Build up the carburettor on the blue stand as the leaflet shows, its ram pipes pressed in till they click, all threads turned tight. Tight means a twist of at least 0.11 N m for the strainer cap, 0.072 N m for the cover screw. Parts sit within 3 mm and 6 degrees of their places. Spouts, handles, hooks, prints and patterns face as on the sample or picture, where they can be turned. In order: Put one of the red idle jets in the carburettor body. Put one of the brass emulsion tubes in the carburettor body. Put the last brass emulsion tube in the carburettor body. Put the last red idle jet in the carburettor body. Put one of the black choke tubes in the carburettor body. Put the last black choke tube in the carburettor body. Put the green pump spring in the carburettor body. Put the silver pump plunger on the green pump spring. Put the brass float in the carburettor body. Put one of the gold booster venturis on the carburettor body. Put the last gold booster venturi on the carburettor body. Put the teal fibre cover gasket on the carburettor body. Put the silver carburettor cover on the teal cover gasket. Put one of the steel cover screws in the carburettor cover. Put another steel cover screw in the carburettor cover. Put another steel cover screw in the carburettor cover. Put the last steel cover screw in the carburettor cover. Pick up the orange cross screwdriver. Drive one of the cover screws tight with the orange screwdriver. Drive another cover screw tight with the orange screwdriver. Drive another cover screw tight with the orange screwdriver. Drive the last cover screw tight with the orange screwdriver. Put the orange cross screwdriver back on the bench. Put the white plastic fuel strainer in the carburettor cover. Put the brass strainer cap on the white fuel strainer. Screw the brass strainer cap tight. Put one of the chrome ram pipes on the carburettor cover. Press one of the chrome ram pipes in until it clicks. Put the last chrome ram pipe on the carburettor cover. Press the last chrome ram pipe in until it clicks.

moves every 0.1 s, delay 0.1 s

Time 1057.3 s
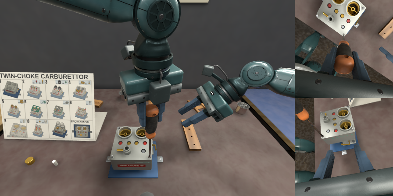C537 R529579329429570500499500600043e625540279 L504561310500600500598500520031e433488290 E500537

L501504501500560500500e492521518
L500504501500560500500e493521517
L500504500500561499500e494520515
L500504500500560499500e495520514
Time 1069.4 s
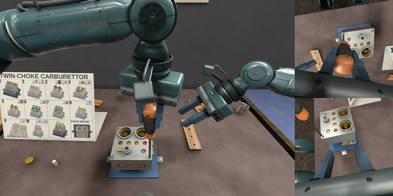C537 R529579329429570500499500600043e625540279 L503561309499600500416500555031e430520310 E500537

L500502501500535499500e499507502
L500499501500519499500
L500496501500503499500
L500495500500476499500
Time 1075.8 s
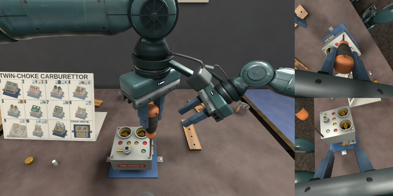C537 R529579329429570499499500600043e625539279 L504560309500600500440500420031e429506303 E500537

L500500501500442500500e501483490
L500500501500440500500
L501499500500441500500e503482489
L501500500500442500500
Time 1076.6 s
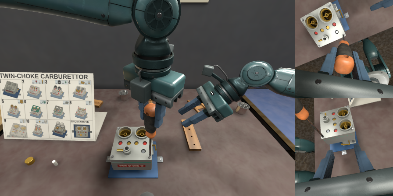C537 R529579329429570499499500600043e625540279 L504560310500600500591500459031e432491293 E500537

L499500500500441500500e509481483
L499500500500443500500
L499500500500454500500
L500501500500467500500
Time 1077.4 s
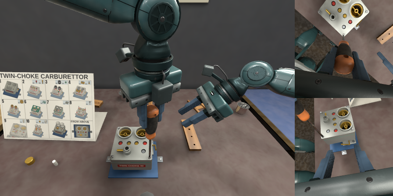C537 R529579329429570500499500600043e625540279 L504562310500600500585500553031e436484286 E500537

hold
L500504501500525500500
L500504500500550500500
L500504501500560499500e489522520
L500504501500560499500e491520517
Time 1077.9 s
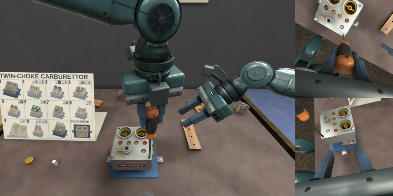C537 R529579329429570499499500600043e625540279 L504562310500600500600500509031e433490292 E500537

L500504500500560500500e493520517
L500504500500560500500e494520516
L500504501500560500500e495520514
L500504501500560499500e495520513
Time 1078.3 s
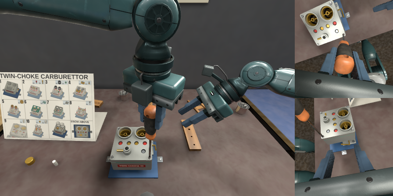C537 R529579329429570500499500600043e625540279 L504562309500600500569500428031e430498298 E500537

L500504501500560499500e496520512
L500504500501561499500e497519511
L500504500501560499500e497519511
L500504501501559499500e497519510
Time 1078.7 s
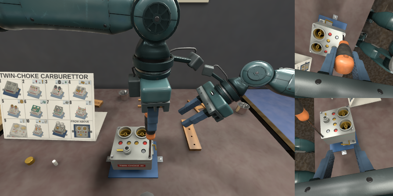C537 R529579329429570500499500600043e625539279 L504562309500600500486500401031e429505303 E500537

L500504501500551499500e498517508
L500500501500498500500e500499500
hold
L500500500
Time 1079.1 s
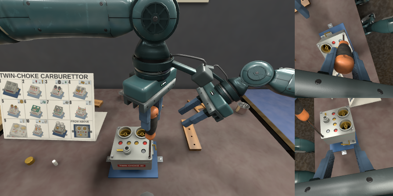C537 R529579329429570499499500600043e625540279 L504562309500600499456499410031e429507304 E500537

hold
hold
L500494500500499500500
L499488500500496500500
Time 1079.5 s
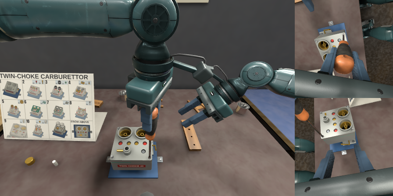C537 R529579329429570499499500600043e625540279 L504562309500600499457499410031e429507304 E500537

L496482500500483500500
L491481499500468500500
L486487500500456500500e488482485
L483490500500449501500e486480481
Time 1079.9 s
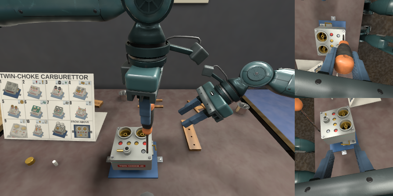C537 R529579329429570499499500600043e625540279 L500555309500600499499499400031e425501299 E500537

L481492500500444501500e485482481
L482494500500443500500e485484481
L482496501500444500500e486485481
L482497501500445500500e487485481
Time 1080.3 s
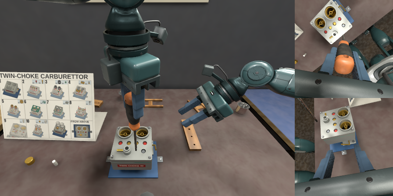C537 R529579329429570499499500600043e625539279 L492552309500600500575499434031e419494291 E500537

L483498501500444500500e489486481
L482500500500443501500e490486480
L482501501500444501500e491487479
L482502501500444500500e492487479
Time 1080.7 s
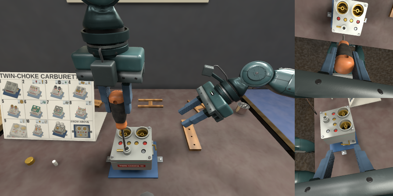C537 R529579329429570499499500600043e625540279 L484552309500600500599500513031e414488282 E500537

L481504501501444500500e490492483
L480506500501445501500e487500489
L483509500500450500500e486506496
L487512501500457500500e490504497
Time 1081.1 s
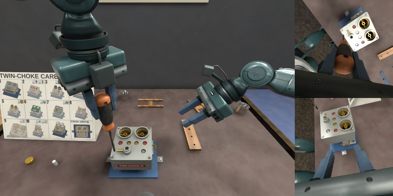C537 R529579329429570499499500600043e625540279 L476554310500600500557500582031e409487277 E500537

L492511500500473500500e497500497
L497509499500487500500
L500505500500495500500
hold
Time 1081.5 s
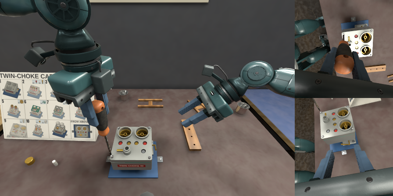C537 R529579329429570499499500600043e625540279 L474558309500600500533500594031e408487276 E500537

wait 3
L501501500
L501503500
L501504500
L500505500
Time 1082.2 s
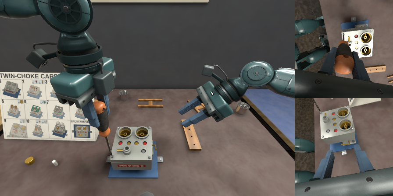C537 R529579329429570499499500600043e625540279 L474559310500600500533500594031e409487277 E500537

L500507500500504500500
L500505500500524500500
L500504501500547500500e493515512
L500504501499557500500e492517514
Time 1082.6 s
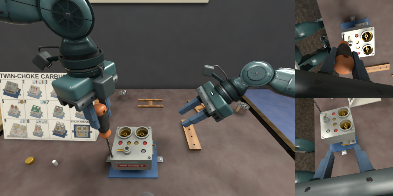C537 R529579329429570500499500600043e625540279 L474560310500600500556500583031e407490280 E500537

L500504501499559500500e493518514
L500504500500560500500e493518513
L500504500500560500500e494518512
L500504500500560500500e495517512
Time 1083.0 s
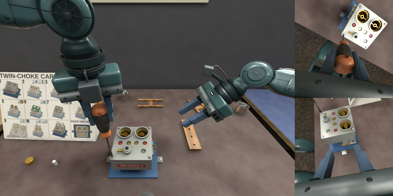C537 R529579329429570500499500600043e625540279 L475561310500600500600500509031e404498285 E500537

L500504500500560500500e496517511
L500504500500560500500e496516510
L500504500500559500500e497516510
L499504500500559500500e497516509
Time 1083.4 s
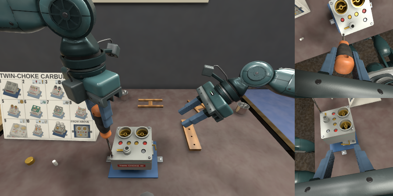C537 R529579329429570500499500600043e625540279 L475561309500600500569500427031e403504289 E500537

L499504500500560500500e497516508
L499504500500559500500e497515508
L499503500500559500500e498515508
L499503500500559500500
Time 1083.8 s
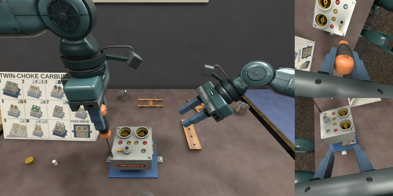C537 R529579329429570500499500600043e625540279 L475561309500600500486500401031e402510293 E500537

L498503500500560500500e498515506
L498503501500559500500
L498503501500559500500e498513505
L499503501500559500500
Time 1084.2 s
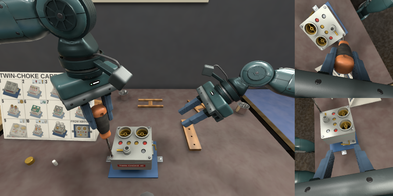C537 R529579329429570500499500600043e625539279 L474561309500600500414500449031e401516296 E500537

L499503501500559500500
L499503501500559500500e499513505
L499503501500559500500
L499503501500553500500
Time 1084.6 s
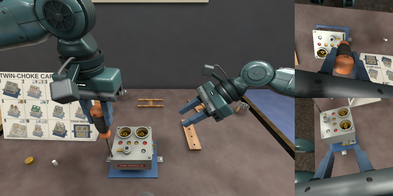C537 R529579329429570500499500600043e625540279 L474561309500600500406500535031e402522298 E500537

L499502501500543500500e499509503
L499499501500526500500
L499495501500505500500
L500495500501477500500
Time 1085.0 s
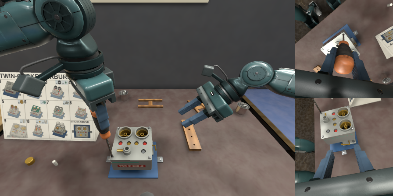C537 R529579329429570499499500600043e625540279 L474561309500600500436500577031e402524299 E500537

L500497499501453500500e498487494
L500500499500443500500
L501500499500441500500
L501500500500442500500e500486494
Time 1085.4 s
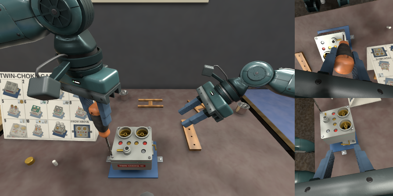C537 R529579329429570499499500600043e625540279 L474560309500600500402500518031e401519297 E500537

L501499499500442500500
L501499499500441500500
L501500500500441500500e500486493
L501500501500441500500
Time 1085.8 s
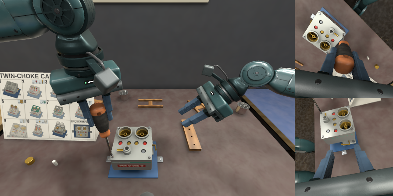C537 R529579329429570499499500600043e625540279 L474560309500600500424500435031e401513294 E500537

L501499501501441500500
L501500500500442500500e501486493
L500500500500442500500
L500499501500441500500e502485491
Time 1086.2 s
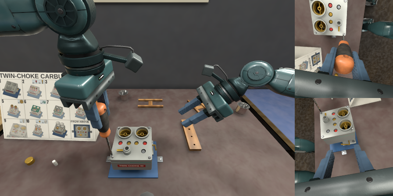C537 R529579329429570499499500600043e625540279 L475560309500600500504500400031e402507291 E500537

L501500501500442500500
L500500501500441500500e503485491
L500500500500441500500
L500499500501441500500e504484489
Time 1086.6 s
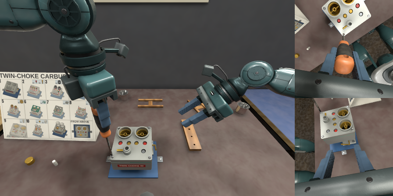C537 R529579329429570499499500600043e625540279 L475560309500600499581500441031e403500287 E500537

L499500501500442500500
L499500501500442500500e505484489
L499500500500443500500
L499499500500454500500
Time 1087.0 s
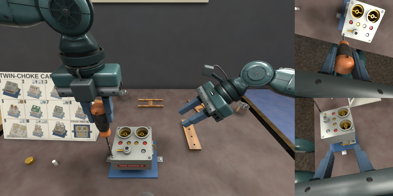C537 R529579329429570499499500600043e625540279 L474560310500600500597500526031e405494282 E500537

L499500500500467500500
L500504500500482500500e504494495
L500507500500494500500e503497499
L500505500e501500501
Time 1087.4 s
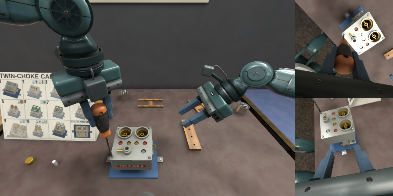C537 R529579329429570499499500600043e625539279 L474561310500600500578500563031e407491280 E500537

hold
hold
hold
L500503500500525500500
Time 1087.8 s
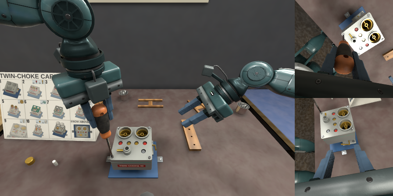C537 R529579329429570499499500600043e625540279 L474561310500600500577500563031e407491280 E500537

L501503500500550500500
L500503500500559500500e494517513
L500503500500560500500
L500503500500560500500e495517511
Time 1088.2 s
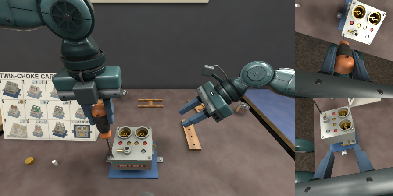C537 R529579329429570500499500600043e625540279 L475561309500600500599500487031e404498285 E500537

L500503500500560500500
L500503500500560500500e496516510
L500503500500560500500
L499503500500560500500e497515508
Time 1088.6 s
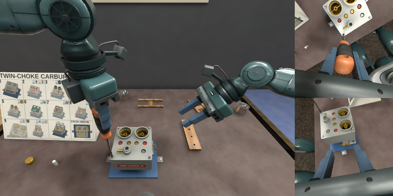C537 R529579329429570500499500600043e625540279 L475561309500600500552500415031e402505290 E500537

L499503500500560500500
L499503500500560500500e497515508
L499503500500560500500
L499503500500559500500e498515507
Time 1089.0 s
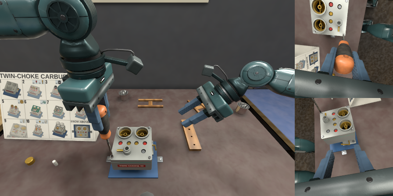C537 R529579329429570500499500600043e625540279 L475561309500600500465500406031e402511293 E500537

L499503500500559500500
L498503501500560500500e498515506
L498503501500560500500
L498503501500560500500e498514505
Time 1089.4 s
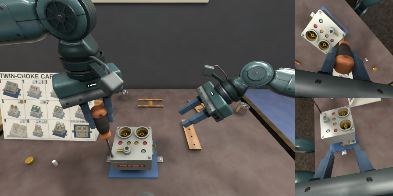C537 R529579329429570500499500600043e625540279 L474561309500600500405500468031e401516296 E500537

L499503501500560500500
L499503501500560500500e500513505
L499503502500557500500
L499503502500547500500
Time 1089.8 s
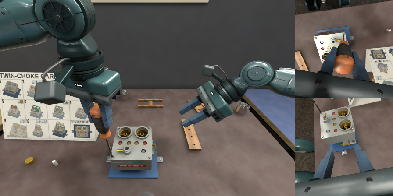C537 R529579329429570500499500600043e625540279 L474561309500600500415500553031e401521298 E500537

L499502501500534500500
L499499501500519500500e499501500
L499496501500504500500
L500495500500477500500
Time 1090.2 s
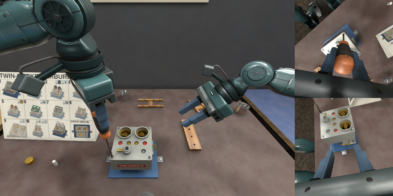C537 R529579329429570499499500600043e625540279 L474561309500600500435500576031e402523298 E500537

L500497499501453500500
L500499499501443500500e499487494
L501500499500442500500
L501500500500442500500e500486494
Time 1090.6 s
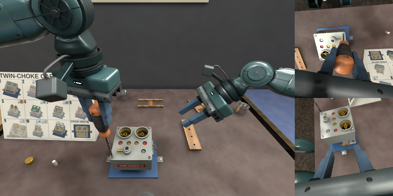C537 R529579329429570499499500600043e625540279 L474560309500600500400500507031e401518296 E500537

L501500500500442500500
L501499500500441500500e500486493
L501500500500441500500
L501500500500441500500e501486493
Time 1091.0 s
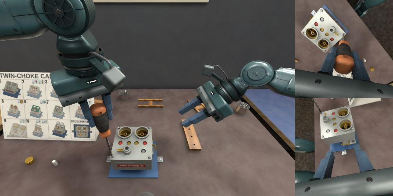C537 R529579329429570499499500600043e625539279 L474560309500600500433500426031e402512293 E500537

L500500500500442500500
L500499500500442500500
L501500501500441500500e502485492
L501500501500442500500
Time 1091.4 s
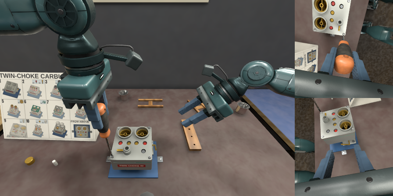C537 R529579329429570499499500600043e625540279 L475560309500600499515499401031e402506290 E500537

L500499501501442500500e503485491
L500500501500441500500
L500500500500441500500e504484490
L500500501500441500500
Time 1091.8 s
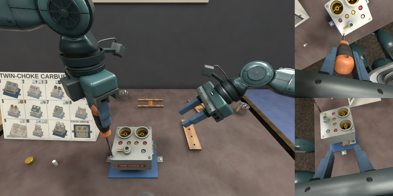C537 R529579329429570499499500600043e625540279 L475560309500600500587500450031e404499286 E500537

L500499500500441500500e505484489
L499500500500441500500
L499500500500444500500e506484488
L499500500500454500500
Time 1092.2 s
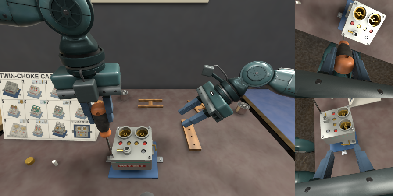C537 R529579329429570499499500600043e625540279 L474560310500600500594500535031e406493281 E500537

L499500500500466500500
L500504500500482500500
L500507500
L500505500
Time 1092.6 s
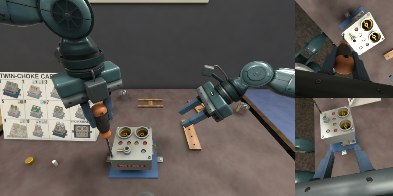C537 R529579329429570499499500600043e625540279 L474561310500600500578500563031e407491280 E500537

L500504500500500500500
hold
hold
L500504500500525500500e498507505
L500503500500550500500e494514510
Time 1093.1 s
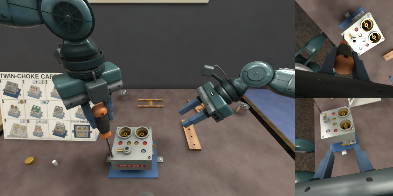C537 R529579329429570500499500600043e625540279 L474561310500600500580500560031e407491281 E500537

L500503500499559500500
L500503500499560500500e494518513
L500503500500560500500
L500503499500559500500e495516511
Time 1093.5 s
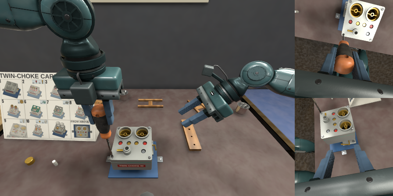C537 R529579329429570500499500600043e625540279 L475561309500600500597500476031e404499286 E500537

L500503500500560500500
L500503500500560500500e496516510
L499503500500560500500
L499503500500560500500e497515508
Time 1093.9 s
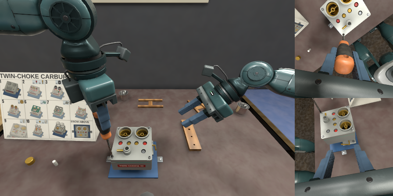C537 R529579329429570500499500600043e625540279 L475561309500600500542500409031e402505290 E500537

L499503500500560500500
L499503500500560500500e497515507
L499503500500561500500
L499503500500560500500e498515507
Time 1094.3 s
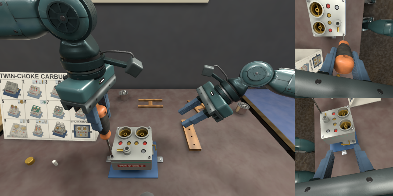C537 R529579329429570500499500600043e625540279 L475561309499600500456500410031e402511293 E500537

L498503500500560500500
L498503501500560500500e497514505
L498503501500560500500
L499503501500559500500e499513505
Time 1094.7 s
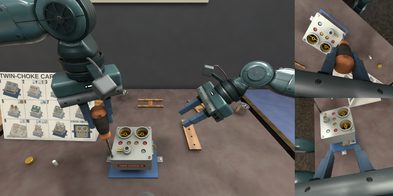C537 R529579329429570500499500600043e625540279 L474561309500600500402500480031e401517296 E500537

L499503501500559500500
L499503501500558500500
L499503502500548500500e500511504
L499502501500535500500
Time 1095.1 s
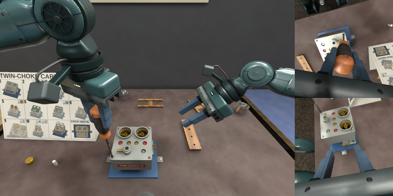C537 R529579329429570500499500600043e625540279 L474561309500600500420500560031e401522298 E500537

L499499501500519500500
L500496501500503500500
L500495500500477500500
L500497499500454500500e498487494
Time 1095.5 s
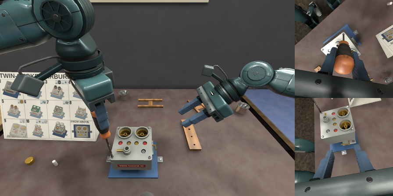C537 R529579329429570499499500600043e625540279 L474560309500600500431500572031e402522298 E500537

L500499499500443500500
L500500499500441500500
L501500499500441500500e500487494
L501500500500442500500
